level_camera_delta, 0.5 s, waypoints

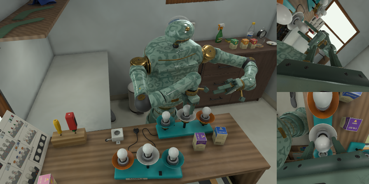R 267 762 815, -1 100 0, 34 0 -94, 58. L 421 645 834, -95 0 -32, 16 -87 -47, 42. Base. Camera 949, -2 61 79, 100 3 0

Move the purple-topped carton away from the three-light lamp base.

R503452492500500500505 L500500500500500500500 B500500500
